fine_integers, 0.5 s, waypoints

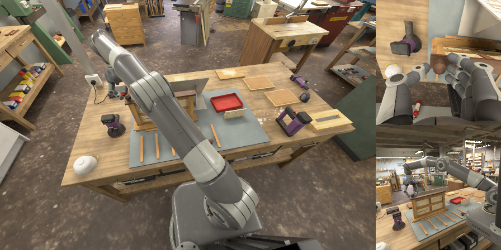R 682 370 303, 0 0 -100, 5 -100 0, 39, tips 0 -32 176, 30 30 178, 0 31 178, -30 30 178. Base. Head -11 53. Camera 12 143 846, 59 -11 -80, -19 -98 0
68241,36976,30293,-31376,-855,61,3927,0,-3203,17573,3034,2954,17794,0,3053,17833,-3034,2965,17795,0,0,0,-1899,9297

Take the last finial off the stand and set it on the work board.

68391,36865,30243,-27639,15016,40,3906,0,-3218,17567,3034,2986,17802,0,3015,17824,-3034,3024,17858,0,0,-3,-1894,9295
